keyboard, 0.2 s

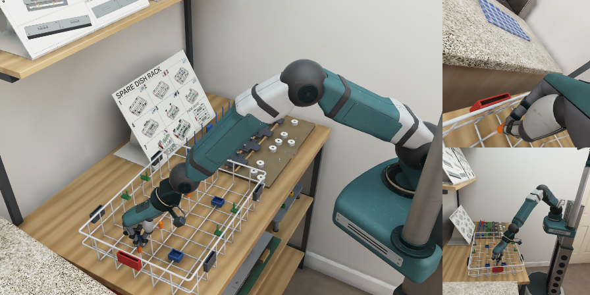R -213 887 810, -7 100 -1, -100 -7 -4, 0, tips 15 39 125, 17 50 125, 6 44 72. Base. Camera 998, 0 58 81, 100 0 0

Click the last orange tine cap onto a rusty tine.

> f4
